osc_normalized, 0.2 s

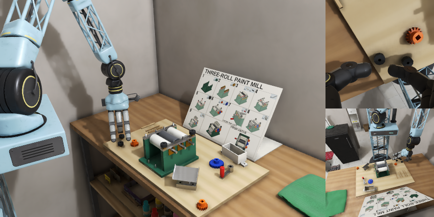R 450 275 60, -3 -8 -100, -30 -95 9, 28, tips 0 -26 158, 30 118 163, 0 25 160, -30 124 157. Base. Camera 84 -971 720, 39 83 -41, 89 -45 -6

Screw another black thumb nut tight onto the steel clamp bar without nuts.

[0.000, 0.000, 0.000, 0.000, 0.000, 0.000, 0.63, 0.000, 0.000, 0.000, 0.000, -0.006, 0.005, 0.000, 0.000, 0.000, 0.000, 0.000, 0.000, 0.000, 0.000, 0.000]
